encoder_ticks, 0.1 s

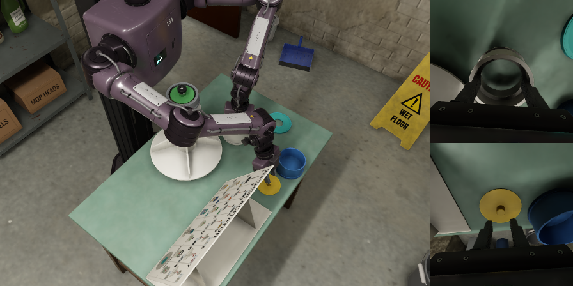R joints 82 10 -112 67 -58 -17 158, 600 -50 760, 34 -6 -94, 17 99 0, 32. L joints 95 25 -125 109 -57 -6 -78, 386 96 769, 0 0 -100, 94 35 0, 73. Torso joints 697. Base. Camera 717 -748 1915, -26 52 -82, 88 48 2
2985,2156,772,2813,1386,1851,3846,32,3125,2327,629,3288,1395,1977,1159,73,697,0,0,2048

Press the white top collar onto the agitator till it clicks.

2985,2157,773,2814,1386,1850,3847,32,3185,2345,655,3338,1358,2020,1127,77,697,0,0,2048
